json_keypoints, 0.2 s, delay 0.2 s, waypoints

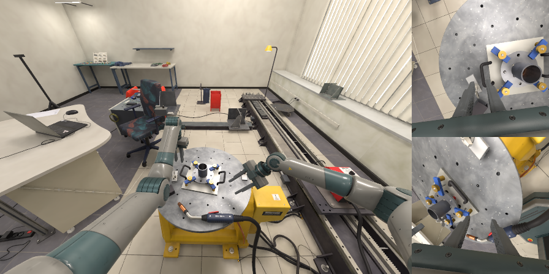R 585 -154 110, 7 60 -80, -83 -41 -38, 55. L 756 164 138, 0 0 -100, -20 -98 1, 28. Base. Head 0 35. Camera 144 -2 750, 81 0 -58, 0 -100 0
{"right": {"points": [576.7, -225.1, 205.6, 616.1, -138.2, 123.8, 554.2, -169.0, 95.4]}, "left": {"points": [756.2, 164.9, 257.9, 750.8, 140.8, 138.0, 760.5, 188.0, 137.8]}, "base": [0.0, 0.0, 0.000], "head": [0.000, 0.619]}

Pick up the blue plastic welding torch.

{"right": {"points": [509.4, -231.9, 195.4, 552.8, -153.6, 105.6, 473.3, -167.8, 92.1]}, "left": {"points": [756.0, 163.5, 258.9, 750.8, 140.6, 138.8, 760.5, 187.8, 139.1]}, "base": [-0.4, 0.0, 0.000]}
